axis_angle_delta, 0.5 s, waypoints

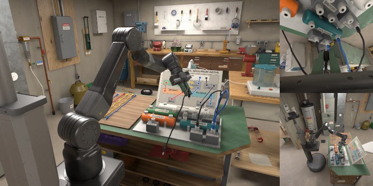R 578 -316 1086, -40 -56 -73, 72 -68 12, 13. Base. Camera -433 -467 1445, 86 37 -33, 39 -92 -2

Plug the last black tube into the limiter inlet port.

position: 5.3 -9.1 -5.6; rotation: 0.54 0.84 0.07 7.6; gripper: 0.0
base: 0.0 0.0 0.0
